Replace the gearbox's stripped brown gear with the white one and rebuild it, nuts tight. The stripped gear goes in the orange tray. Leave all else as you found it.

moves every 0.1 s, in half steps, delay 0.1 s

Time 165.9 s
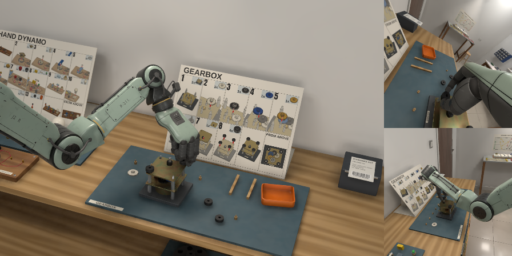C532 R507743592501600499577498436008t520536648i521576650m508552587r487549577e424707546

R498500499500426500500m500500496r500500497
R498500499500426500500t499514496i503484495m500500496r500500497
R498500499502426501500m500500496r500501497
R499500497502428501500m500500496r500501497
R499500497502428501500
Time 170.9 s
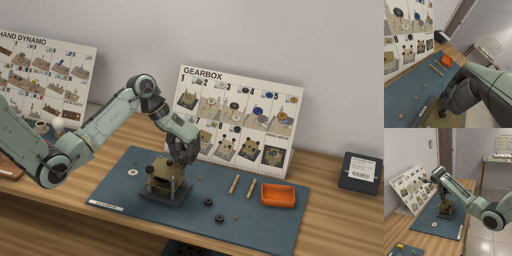C532 R506743591501600499598499480008t520537648i521577650m508552585r487548576e418714536

R498498499503428499500i502483495m500500496r500500497
R498498499502430501500m500500496r500501497
R498500499502430501500m500500496r500501497
R498500499502430501500
R498498499502430501500m500501497r500501497
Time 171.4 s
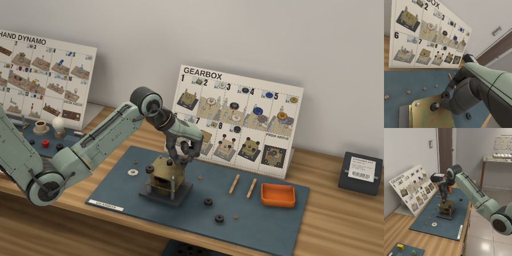C532 R507742591501600500588499547008t519538648i521577650m509552579r487549571e417718526

R500500500502430501500
R500500500502428501500
R498498499501428503500m500501499r500502499
R500500500501428503500
R500500500502428501500
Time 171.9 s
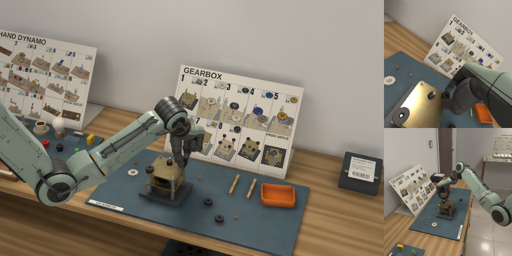C532 R507742591501600501539499592008t518538648i521577650m509553576r487551568e427714523

R498498499500428500500t502509498i502489497
R500500500499428502500t500502500i500498500r500499500
R500500500499446502500t500500499i500501500
R498498499500502500500t500500499i500501500
R498500499500552500500i500501500
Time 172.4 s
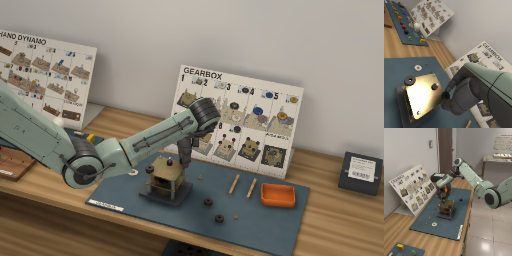C532 R507742591500600501475499597011t518536648i520577651m509554575r487551568e443703528

R497500498500570500500t500499500i500501500
R498498499500572500500t500497501i499503500
R500500500500574500500i499503499
R500500500499574497500t500498500
R499498502499572497500t501499500i500501500m500499506r500498505
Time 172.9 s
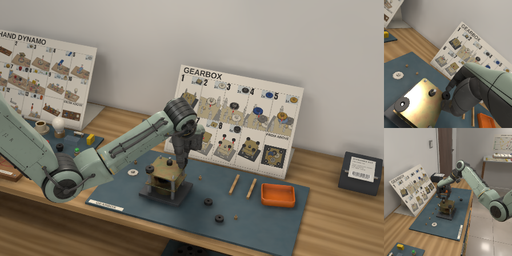C532 R507742591499600501535499594015t518533648i520581650m509554575r487551568e429714524

R499498502499570497500t501499500i500499500m500497509r500499506
R497498501498570499500i500499500m499499510r500499506
R499496502498570499500m499498505r500499507
R502496501499568497500m500500503r500499506
R500498500498568499500m500500503
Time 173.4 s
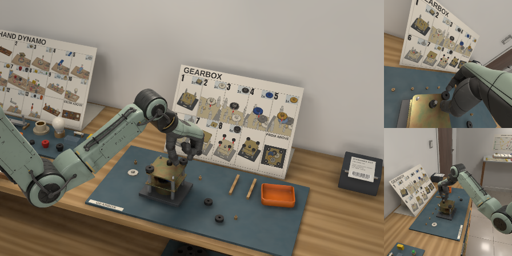C532 R506742591501600501587499550015t519532648i520582650m508551586r487549575e418718525

R499500502498570499500
R499500502498572499500t501499500m500501502
R499502502497572501500
R501502503497572501500t500501500i500499500m500501501
R501504503497572501500t500504500i501495500
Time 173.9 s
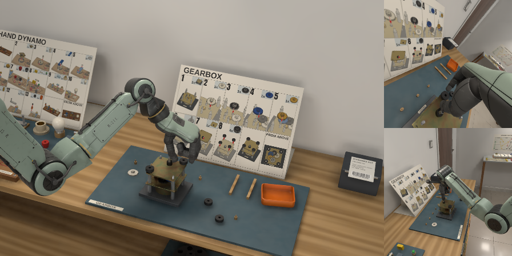C532 R506742591501600500599499485016t519532648i520582650m508552589r487549579e418715535

R499502502497574501500
R499500502497574501500t500504500i500495500
R499500502497562501500t500501500i500498500
R499500502497508501500t501506499i501493498m500500498r500500498
R498498499500454500500t502511497i502488496m500499496r500500496
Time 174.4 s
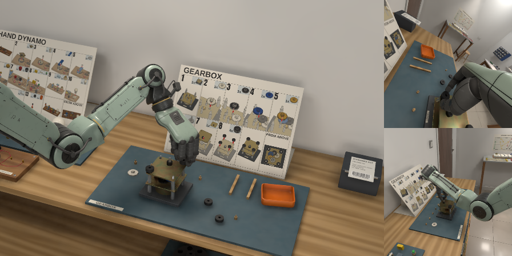C532 R506742592501600499568498426010t519535649i521578650m508552589r487549579e426704549

R498498496500432500500t501513496i502486495
R497498498500428500500t500514496i502485496m500500496r500500497
R498498499500426500500m500500496r500500497
R500498500500426500500m500500496r500500497
R499498497502426501500t499512497m500500496r500501497
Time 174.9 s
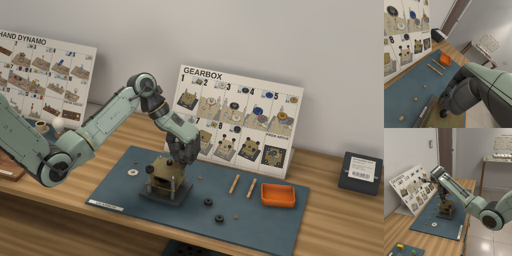C532 R506742592501600499597498475007t521538648i521577650m508552584r487549574e419714537

R499498497502428501500m500500496r500501497
R499500497503428499500
R499500497503430499500m500501497r500501497
R499498497502430501500
R500500500502430501500
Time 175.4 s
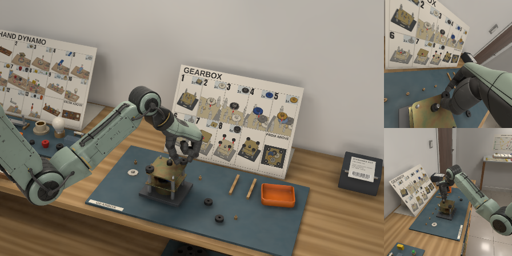C532 R507742591502600500591498542008t521538648i521577650m508552578r487550570e417718526

R500500500502430501500t499512496m500501499r500501499
R501498498502428501500
R501500498502426501500
R501500498499426502500
R501498498499428502500
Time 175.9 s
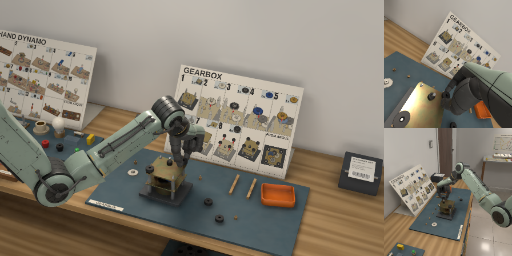C532 R507742591501600501544498590008t520538648i521577650m508554576r487551568e426715523

R500498500501428503500t500510497i502487496
R501498498501428503500t500504499i501494499
R501498498502430501500t501500500i500501500
R500498500500452500500t500499500
R500498500499482502500i500501500
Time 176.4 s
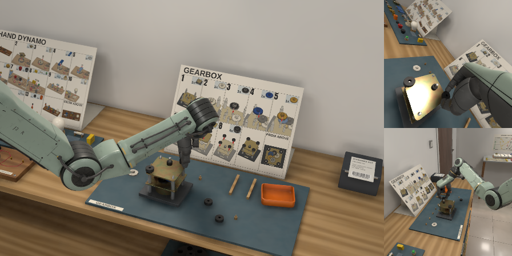C532 R507742591500600502476498597010t520537648i520578650m508554576r487552568e443704527

Rt499499500
Rt500498500i500502500
Rt500497500i500503500
R500502500500502500500t500498500i500502500
R500502500500526500500m500499506r500498505
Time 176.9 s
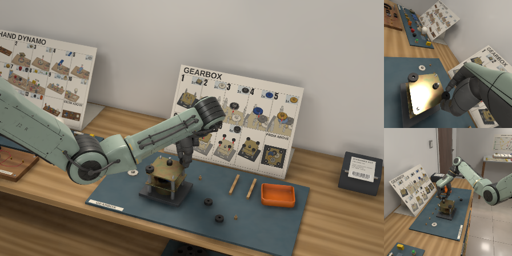C532 R507742591499600501468498595014t520534648i520581650m508554576r487552568e445702528

R498500499500556500500t500499500m500498509r500497508
R496498500501570498500m500498509r500497508
R496498500499572497500m499500506r500499506
R499500502499572497500t500499501m499501504r500500504
R499502502501572498500
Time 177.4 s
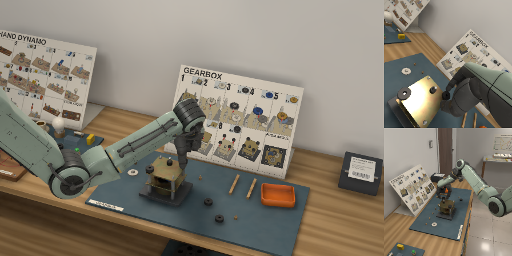C532 R507742591500600501517499599015t519532648i520582650m508551586r487548577e433711524

R499500502500572500500t500499500m500501502
R499498502500572500500r500500501
R497496501499570497500m500500501
R497496501499570497500
R499498502498568499500
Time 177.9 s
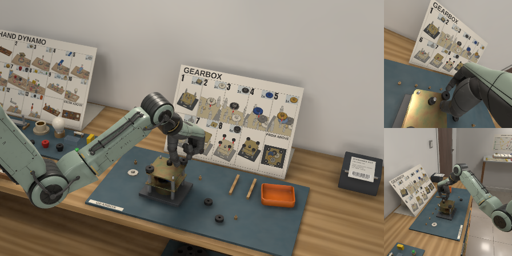C532 R506742591501600501576499565017t519531649i521582650m508553589r487548580e419718524

R501498503498568499500
R501498503498570499500
R499500502498572499500
R499502502498572499500
R498502503497572501500i500498499
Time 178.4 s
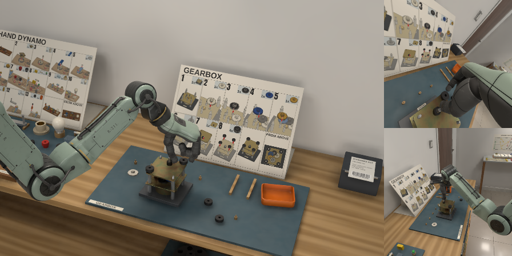C532 R506741591502600501600498503016t519531648i521582650m508552589r487548580e416717531

R500502504497572501500t500503501i500495500
R501502503497572501500t500504500i500495500
R499502502497572501500t500505500i500495500
R499500502497572501500t500502499i500497499
R499500502499532502500t501506498i501493498m500500498r500500498
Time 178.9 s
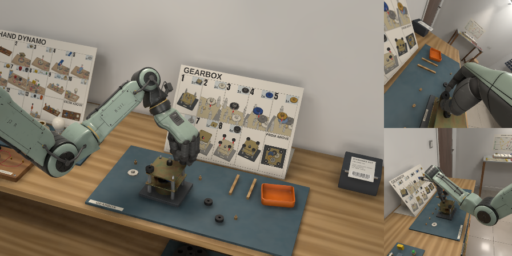C532 R506742592502600499579498438011t519535649i521578651m508552589r487548580e423708545

R499498502499474502500t502511497i502488496m500500496r500500496
R497498498500438500500t501513497i502485496
R497498498500428500500i502485496m500500496r500500496
R498498499500426500500m500500496r500500497
R500500500500426500500m500500496r500500497
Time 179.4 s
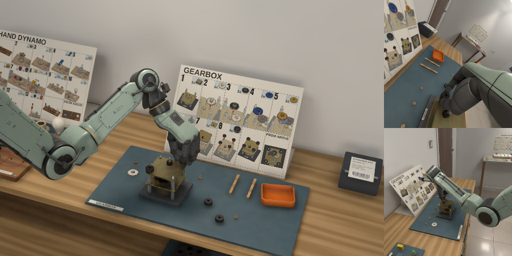C532 R506742592501600499590498456008t520538648i521577650m508553585r487548575e421711541

R498500499500426500500m500500496r500501497
R499500497502428501500
R498500499502428501500m500500496r500501497
R498500499503430499500
R499500497503430499500m500501497r500501497
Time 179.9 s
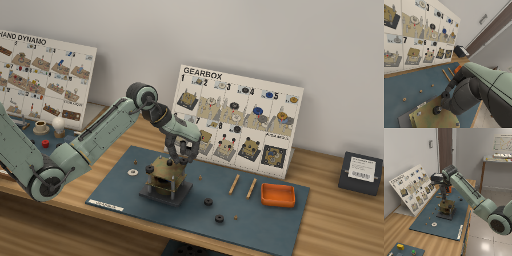C532 R507742591501600499597499525008t520538648i521577650m508553579r487549571e417718529

R499500497502430501500
R500500500501430503500
R500500500501428503500r500501499
R499500497502428501500
R501500498502428501500
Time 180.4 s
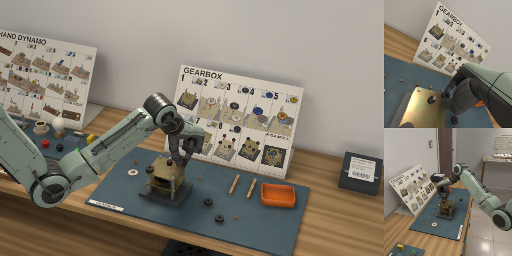C532 R507742591501600501560499580008t519538648i521577650m508554576r487551568e423717523

R500500500501428503500
R500500500499428502500
R500500500500428500500t501507498i501492498
R500500500501428503500t500501500i500499500
R500500500501456503500t500499500i500501500
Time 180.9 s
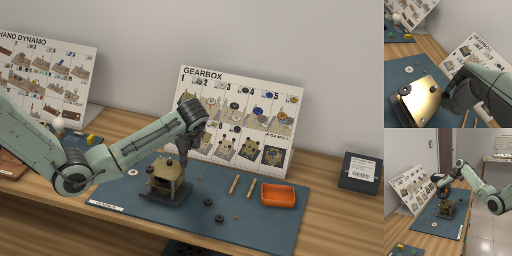C532 R507742591501600501495499600009t519537648i521577650m508554576r487551567e438708526

R500500500500514500500
R498500499500558500500t500499500i500501500
R497498498500572500500i500501500
R497498498498574499500t500497500i499503500
R499500502499574497500
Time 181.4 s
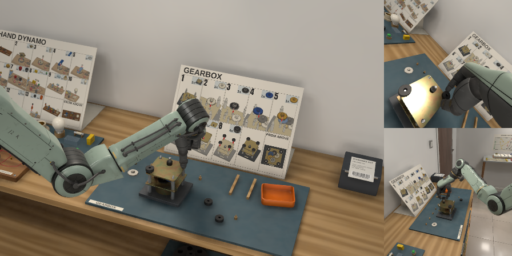C532 R507742591499600501510499599012t519535648i520580650m508554576r487551567e435710525

R502500501501572498500t500498500
R500498500501572498500m500499504r500499504
R497498501499572497500t500499500m500499508r500497507
R497498501498570499500t501499500m500499508r500497508
R499498502498568499500m500500504r500499507
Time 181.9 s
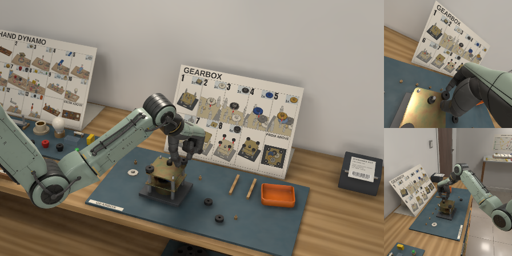C532 R507742591501600501572498569015t519533648i520582650m508552580r487550571e420718524

R501498503498568499500m500500503r500500505
R499498502498570499500m500500503
R499498502498570499500r500500502
R499500502498570499500m500500503
R499502502498572499500m500500503
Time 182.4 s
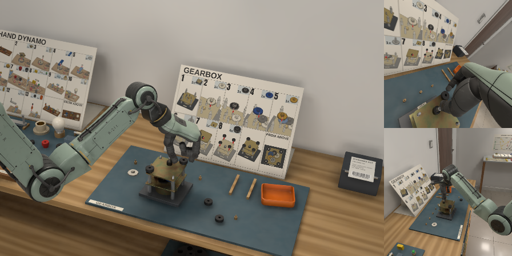C532 R506741591501600501600499509016t520532648i520582650m508552587r487548579e417717530

R501502503498572499500t500501500i501496499
R501502503497572501500t500504500i501493499
R499502502497572501500i501495500
R499500502499572502500t500504500i500499500
R499500502499554502500t500501500i500499500
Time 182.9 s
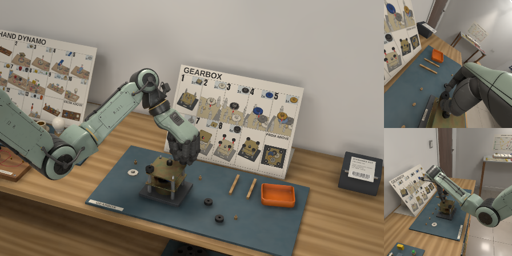C532 R506742591502600499582498443011t520535648i521578650m508552589r487548580e422709544

R499500502497498501500t501506498i501493498m500501497r500500498
R500498500499448502500t502511497i502487496m500499496r500500496
R498498496500430500500t501512497i502486496m500500496
R498498499501428498500t500512497i502485496m500500496r500500496
R498498499500428500500m500500496r500500497
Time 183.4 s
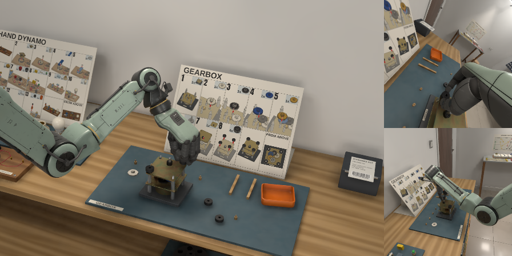C532 R506742591501600499588498452008t521537648i521577650m508552586r487548576e421710542

R498498499500428500500m500500496r500500497
R498498499502426501500m500500496r500501497
R499498497502426501500
R499500497503430499500m500500496r500501497
R498500499502432501500
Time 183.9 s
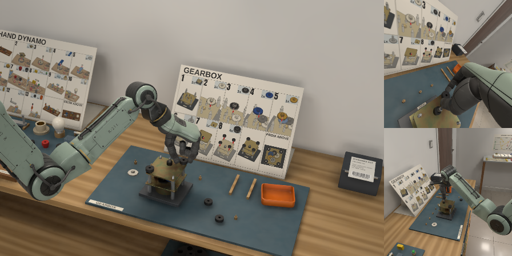C532 R507742591501600499598499520008t521537648i521577650m508552580r487549571e416717529

R498498499502430501500m500501498r500501497
R499498497502430501500
R501500498502430501500
R500500500502428501500m500501499r500501499
R498498499501426503500
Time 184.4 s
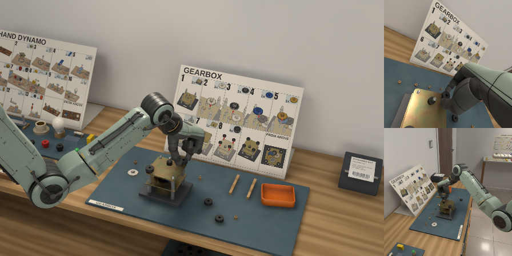C532 R507742591502600501565498576008t520537648i521577650m508553576r487550568e421717523

R501500498501426503500
R501500498501428503500
R500498500499428502500t500509498i502489497
R500498500499428502500t500503499i501496499
R500498500501432503500t499500500i500501500
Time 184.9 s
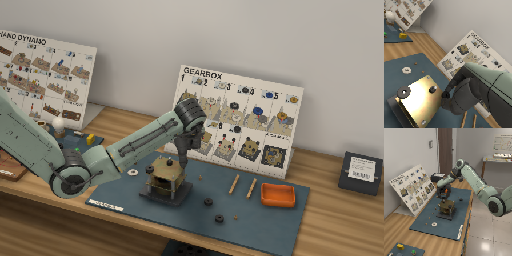C532 R507742591501600501500499600009t520537648i521577650m508554576r487551567e437709525

R500498500502460501500t500499500
R498498499500488500500i500501500
Rt500499500i500501500
R500500500t500498500i499502500
hold
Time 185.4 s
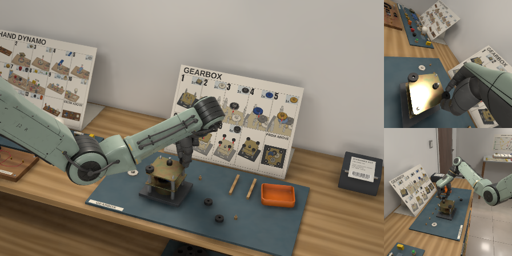C532 R507742591500600501468499595012t520535648i521579650m508554576r487551567e445702528

R501500498500504500500t500498500i500501500m500499502r500499502
R500500500500530500500t500498500m500499507r500498506
R499500502500558500500m500498509r500498509
R496500500500570500500m500497506r500498508
R496500500501574498500t500499500m499500506r500499506
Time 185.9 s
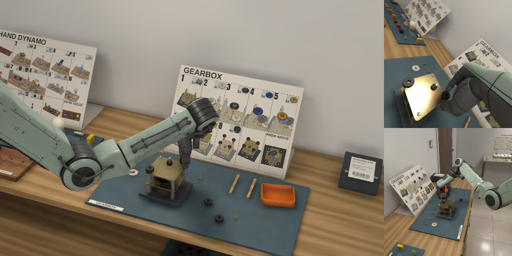C532 R507742591499600501491499600015t519532648i520581650m509552582r487549573e439707526

R499500502501572498500
R500500500500572500500m500502504r500500502
R500500500500572500500
R497500501499572497500
R497498501499570497500
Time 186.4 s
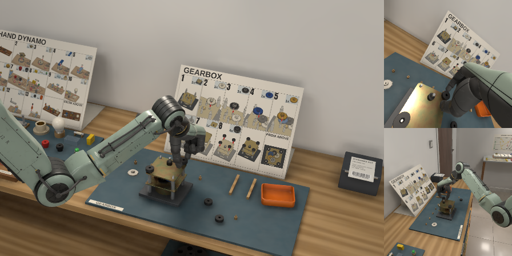C532 R507742591500600502558499582016t519532648i520581650m508552589r487548579e424716523

R499496502498568499500
R499498502498568499500
R499500502498568499500
R499500502498570499500
R501498503498572499500
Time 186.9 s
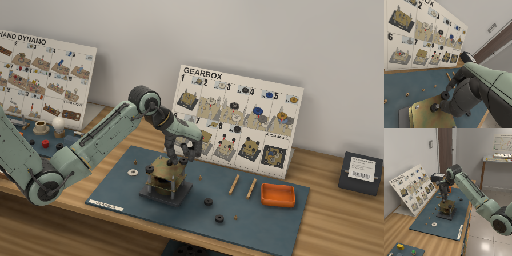C532 R506742591501600501596498528016t519532648i520581650m508553589r487548579e416718527

R498500503497572501500
R498502503497572501500i500499500
R501504503497572501500t500504500i500495500
R502502501497572501500i500495500
R499500502497572501500t500504500i500496500
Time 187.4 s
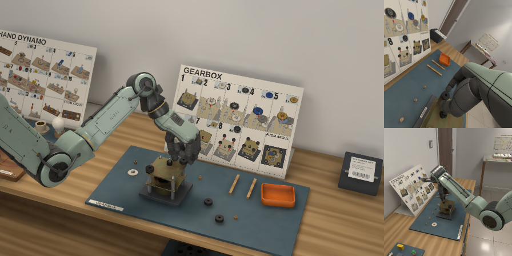C532 R507742592502600500592498460014t519532648i521579650m508553589r487548579e420712540

R499500502499568502500t500501500i500497499
R499500502499522502500t501506499i501491498m500500498r500501498
R498500499499464502500t501511497i502486496m500500496r500500496
R497498498500434500500t502513496i503484495
R497498498500426500500t501514496i502484495m500500496r500500497
